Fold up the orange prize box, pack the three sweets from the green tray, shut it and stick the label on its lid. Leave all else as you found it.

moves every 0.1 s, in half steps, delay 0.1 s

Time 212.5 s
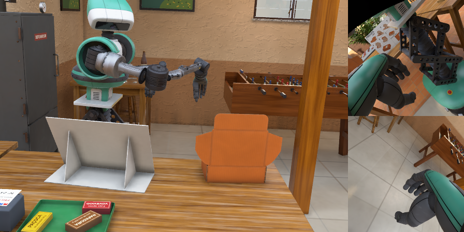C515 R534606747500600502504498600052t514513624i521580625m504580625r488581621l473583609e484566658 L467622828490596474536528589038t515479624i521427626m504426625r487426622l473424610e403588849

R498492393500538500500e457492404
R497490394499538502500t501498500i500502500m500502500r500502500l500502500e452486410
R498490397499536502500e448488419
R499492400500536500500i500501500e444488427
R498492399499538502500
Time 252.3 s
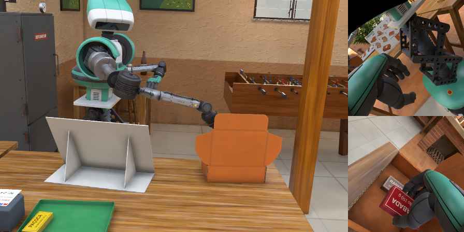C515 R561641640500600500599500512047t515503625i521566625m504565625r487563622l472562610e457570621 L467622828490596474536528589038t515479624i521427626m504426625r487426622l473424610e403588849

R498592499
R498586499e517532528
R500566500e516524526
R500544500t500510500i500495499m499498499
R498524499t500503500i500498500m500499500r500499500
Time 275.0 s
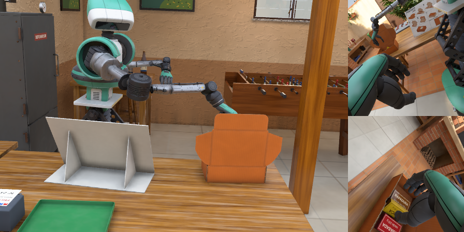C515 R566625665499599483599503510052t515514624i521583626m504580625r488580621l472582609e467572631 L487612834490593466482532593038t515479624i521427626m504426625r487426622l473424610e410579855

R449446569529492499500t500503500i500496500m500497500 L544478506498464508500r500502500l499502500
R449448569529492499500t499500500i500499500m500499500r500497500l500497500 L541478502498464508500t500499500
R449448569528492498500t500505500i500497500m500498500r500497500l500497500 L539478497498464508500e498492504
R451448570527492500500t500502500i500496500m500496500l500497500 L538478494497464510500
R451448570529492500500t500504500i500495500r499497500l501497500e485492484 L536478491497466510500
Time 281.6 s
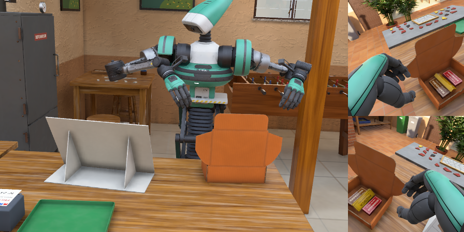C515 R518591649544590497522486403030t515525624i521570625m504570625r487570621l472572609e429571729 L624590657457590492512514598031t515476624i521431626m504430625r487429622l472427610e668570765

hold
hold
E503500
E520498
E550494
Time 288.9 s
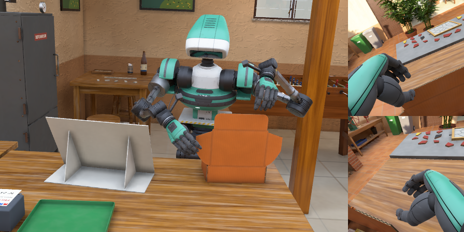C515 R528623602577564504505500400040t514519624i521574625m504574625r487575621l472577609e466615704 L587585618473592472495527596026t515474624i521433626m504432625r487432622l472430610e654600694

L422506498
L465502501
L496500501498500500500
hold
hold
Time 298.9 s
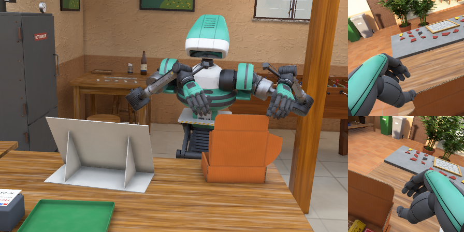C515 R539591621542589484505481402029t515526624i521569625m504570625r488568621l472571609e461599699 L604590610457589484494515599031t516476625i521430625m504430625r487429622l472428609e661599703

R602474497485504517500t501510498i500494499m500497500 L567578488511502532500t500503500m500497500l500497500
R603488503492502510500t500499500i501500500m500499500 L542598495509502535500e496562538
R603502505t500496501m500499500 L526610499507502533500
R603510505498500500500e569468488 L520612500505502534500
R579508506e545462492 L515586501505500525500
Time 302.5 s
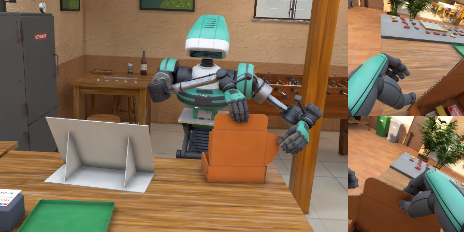C515 R576599619529592475506472404000t515539624i521552625m503551625r487551622l472552610e486587690 L617622616423564495494501600039t515480624i521426625m504426625r487425622l472423609e660620722

L464500534500502502500t500505500i500497500m500497500r500497500l500498500
R500498500r501496498l502497499 L458502523501502504500t501506500
L456502513500500508500t502507500l500498500
L456504505501500512500t502506501
L457506499499500516500t502499500i500501500r500502500l500502500
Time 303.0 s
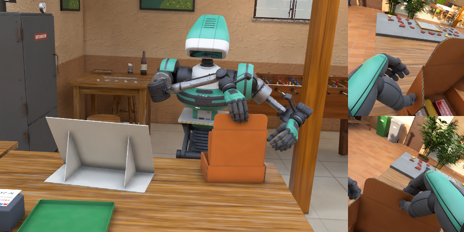C515 R575599619529592475506472404000t515539624i521552625m503551625r487551622l472552610e485587690 L607622623421561495494501600044t514482624i521423625m504423625r487423622l472421609e659624728

L461506498499500516500t502490500i500505500m500502500
L465506497499500515500t502483497i500508499m500504499r500505500l500505500
L471504496499500513500t502478495i500510498m500506499
L476504493498500511500t502485496m500505499r500505500l500505500
L482502492498500511500t501497500i500501500m500501500
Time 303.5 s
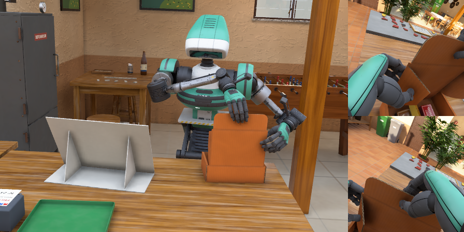C515 R575599619529592475506472404000t515539624i521553625m503551625r487550621l472551610e485587690 L598624622414550495495500600024t514469622i521432624m504428624r487427622l472426609e655629728

R502498502500500500500 L486500493500500508500t501500501i500503500m500502500r500505500l500505500
L489500494t501500501i500501500
L489502494500500502500t501501501i500500501r500503500l500503500
L491502494t501500501i500500501m500501501r500503500l500502500
L493500495l500502500
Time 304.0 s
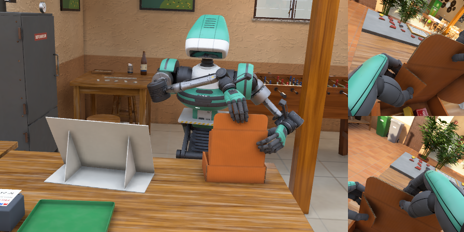C515 R575599619529592475506472404000t515539624i521553625m503551625r487550621l472551610e486587690 L594624620411545495495500600023t515469623i521433625m504430624r487433622l472431609e652631726

L495498497t501498500m500502500r500502500l500502500
L496498499t501495499i500502499m500503499r500502500l500503500
L496500501t501494498i500503499
Lt501493498i500503499m500502500r500502500
Lt502493499i500503500m500502500
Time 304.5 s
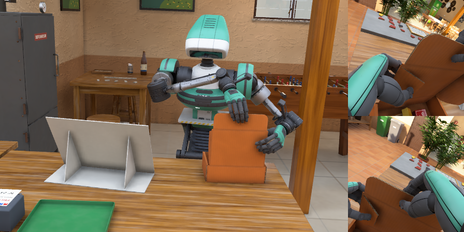C515 R575599619529592475506472404000t515539624i521553625m503551625r487550621l473551610e486587690 L593624620411545495495500600018t514467623i521436624m504433624r487436622l473435609e652631725

Lt502493499
Rt501520492r501496498l501498499 Lt502493499i500503500m500502500l500501500
Lt502492498i500504499m500503500r500502500l500502500
Lt501495499l500503500
Lt501497500i500502500r500503500
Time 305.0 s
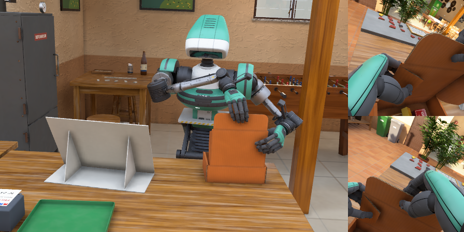C515 R576599619529592475506472404000t515539624i521553625m503551625r488550621l472550609e486587690 L593624620411545495495500600009t515462622i521439624m504436624r487438622l473436609e652631725

Lt501496499i500503500m500501500r500503499
Lt501493498i500504499m500502500r500503499
L498496502t501492497i499505499r500503499
Lt501491497i499506498m500503499l500502500
Lm500503499r501503499l500503500
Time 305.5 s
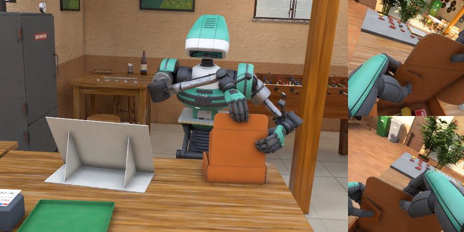C515 R576599619529592475506472404000t515539624i521553625m503551625r488550621l472550609e486587690 L593624620411546495495500600006t515460622i521440624m504439624r487439622l473438609e652631725

Li500506498
Lt502490496i500507498m500503499r501504499
Lt502486494i500509497m500503499
L502498502498502500500t503485494m500504499l500502499
L508498500496504501500t502487495m500503499
L511498502t502490497i500507498
L515498501498502498500t501493498i500504499m500501500r500502499l501500500
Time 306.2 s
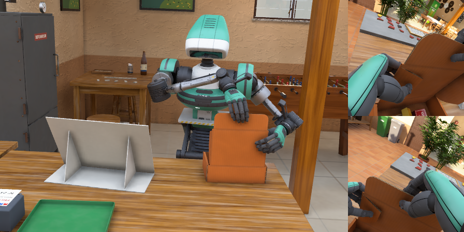C515 R576599619529592475506472404000t515539624i521553625m503551625r488550621l473551609e486587690 L593624620411545496496502600005t515460622i521441624m504440624r488441622l472441609e652632725

R496498501 L517498503t500497499i500501500r500501500l500499500
L519498502499502496500t499500500i500501500m500501500r500499500
L519498504501502494500t499501500i500500499m500499500r500499500l499499500
L522496506500500492500t499499499i500502499m500501499r500501500l500501500
Rt500520492i499491497 L526496507500500490500t500499499i500501499m500500499r500500499l500499500
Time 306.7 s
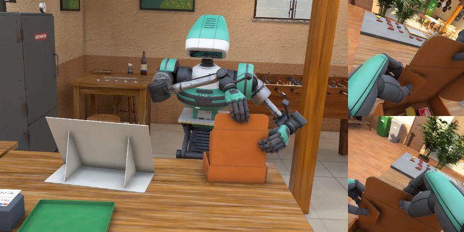C515 R576599619529592475506472404000t515539624i521553625m503551625r488550621l473551609e486587690 L597624620412547497498503600008t515462623i521439625m504439625r488440622l472440609e653631725

L532494508501500484500t500500499i499500499m500499499r500499500l500498500
L552490503501498477500t500509500i499493500m500492500r500491499l499489500
L567490498500500471500t500516501i499488500m500488500r500489500l500487500
L551498491496512472500i500489500m500491500r500490500
L528508486495524477500t500505501i501498500m500499500r500498500l500497500
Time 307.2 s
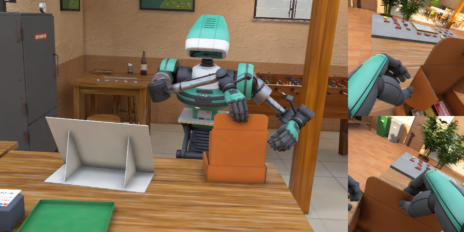C515 R576599619529592475506472404000t515539624i520553625m503551625r488550621l472551609e486587690 L610622621422562497499503600023t515470623i520432625m504431625r488432622l472431609e658624726

L517512482494530479500t500505501i501498501m500498501r500495500l500495500
L515510483492530479500t500504501
L513510485492530481500i500498500r500496500
L514512487494530481500
L513512485494530479500t501503500i500497500m500497500r500497500l500497500
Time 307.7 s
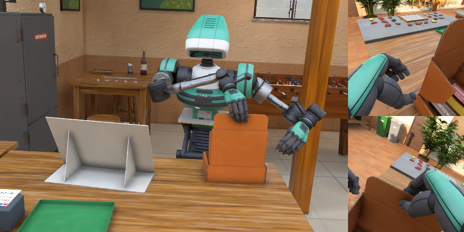C515 R576599619529592475506472404000t515539624i520553625m503551625r488550621l472551609e486587690 L616625617437577511525508596040t514480625i521426626m504426626r488425622l472423609e660617715

L515510485492528479500
L513510485492528479500r500498500
L511510485492530481500m500499500l500499500
L509510486490530482500t500503500i500498500m500497500r500498500l500497500
L507512486488530484500
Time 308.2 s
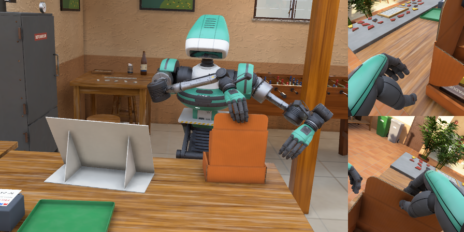C515 R576599619529592475506472404000t515539624i520553625m503551625r488550621l472551609e486587690 L621629614456588520552507585045t515483625i521423626m504423626r488422622l473421609e656612704

L503516487489532486500i500498500r500498500
L499518488488532490500
L494520489484532493500
L488522490483532497500
L480524494484532503500
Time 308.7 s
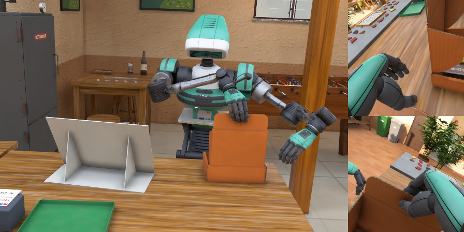C515 R576599619529592475506472404000t515539624i520553625m503551625r488550621l472551609e486587690 L622635610473594520576509565050t515486625i521421626m504420626r487420622l473418609e650611695

L474524495483530508500
L472524496482528512500
L471526496482528514500
L467526497482530514500
Rt499520492i500490496m501496498l501498499 L465528497482530514500
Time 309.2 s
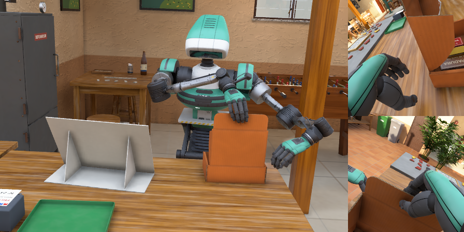C515 R576599619529592475506472404000t515539624i520553625m503551625r488550621l472551609e486587690 L615642608470595512589524539050t515486625i521421626m504420626r487420622l473418609e643613690

L461528498482530514500
L451530500484528512500
L431532504486526511500
L416536507490526510500
L406536510492524510500
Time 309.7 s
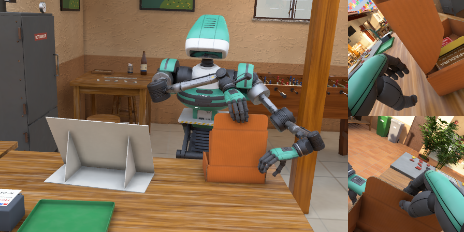C515 R576599619529592475506472404000t514539624i520553625m504551625r488550621l472550609e486587690 L602650608461592506592539509050t515486625i521421626m504420626r487420622l473418609e633616685

L410530511491520508500
L444518508495512505500
L482506504
hold
hold
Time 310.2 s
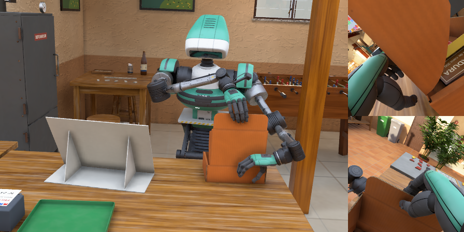C515 R575599619529592475506472404000t514539624i520553625m504551625r488550621l472550609e486587690 L584657609457590508590544493050t515486625i521421626m504420626r487420622l473418609e624619682

L500498500
hold
Rt502530485i499485493m501493497r501495497l502497499 L499498504
Rt503535481i499482491m501492496r501494497 L501500512
R501498504497504505500t503536480i500481490m501491495 L499500516
R503498505493510514500i500480490e512466498 L497498517
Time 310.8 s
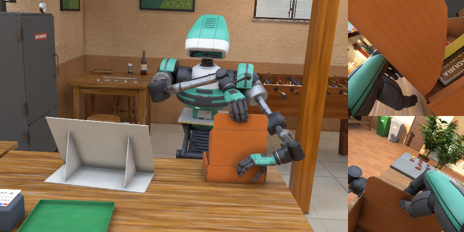C515 R576599619529592475506472404000t514540624i519552625m505551625r488550621l472550609e485587690 L584657610457590507590544493050t515486625i521421626m504420626r487420622l473418609e625620683

R506500509492512520500i499481490e520448496 L499500515
R506502509490514522500i499481491l503496498e524446499
R504502509486514519500e522452499
R504504507479510517500e513464501
R504506507472508514500e511480502 L500500500
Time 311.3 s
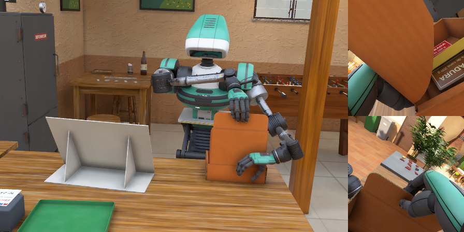C515 R576599621512593465501464407000t515540623i522553625m505551625r487550621l472551609e489576690 L584657613457590507590544493050t515486625i521421626m504420626r487420622l473418609e627623686

R504506507470508514500e513492501
R502508510468506513500t501534481m499490495r501493496l504496498e510500500
R502510510467504507500e504514497
R500510510468504503500e500528498 Le506496499
R498512511467502501500e500540498
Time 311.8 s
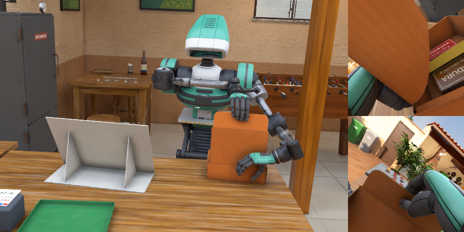C515 R576600622502580440501440420000t516541623i522553625m503551625r487550621l472551609e490575690 L584657613457590507590544493050t515486625i521421626m504420626r487420622l473418609e627623686

R498512511467502501500e502544500
R499512513470502502500e502548500
R498514511474502501500e502548502
R498514511473502499500e503548504
R497518515473504499500e503550505
